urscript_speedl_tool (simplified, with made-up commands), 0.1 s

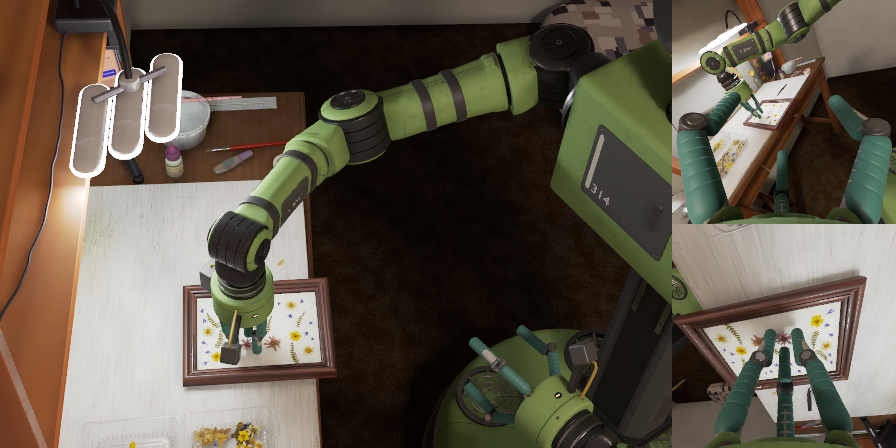R -96 1300 832, 0 100 0, -90 0 -43, 22. L 218 1160 730, -62 7 78, 79 -1 62, 102. Camera 1346, 2 78 63, 100 -2 0

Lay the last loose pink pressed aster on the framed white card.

right: speedl(in_tool([0.000, 0.000, 0.040, 0.00, 0.00, 0.00]), a=5)
right: rq_move(209)
left: speedl(in_tool([0.000, 0.000, 0.000, 0.00, 0.00, 0.00]), a=5)
left: rq_move(0)
